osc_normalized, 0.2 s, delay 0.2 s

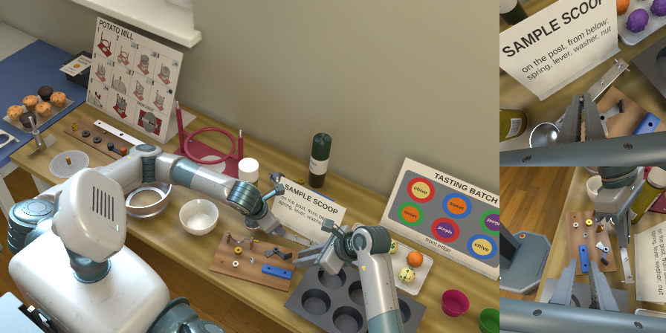R 514 -199 153, -6 63 -78, 100 10 0, 23. L 618 -64 64, 45 -19 -88, -39 -92 0, 6. Base. Camera -191 -546 1317, 56 41 -72, 60 -80 1

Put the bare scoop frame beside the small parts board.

[0.000, 0.000, 0.000, 0.000, 0.000, 0.000, 0.64, 0.002, 0.000, -0.045, -0.008, -0.006, -0.014, 1.00, 0.000, 0.000, 0.000]
